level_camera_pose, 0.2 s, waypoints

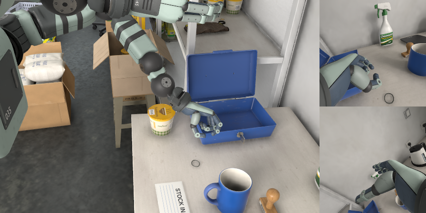R 54 134 526, 59 9 80, 79 17 -59, 81, tips 13 -10 103, 18 89 104, 3 90 105, -11 90 102. L 146 598 709, 22 78 -58, -96 7 -27, 8, tips 14 -25 90, 15 -54 91, 6 -36 62, -8 -34 56. Camera 680, 0 57 82, 100 -1 0
R513534382559509580579517441081t500500500i500500500m500500500r500500500 L537649427522578442404507473008t500500500i500500500m500500500r500500500

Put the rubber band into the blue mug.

R514534381559509580579516441081 L529657422519580443404502471007m500501500
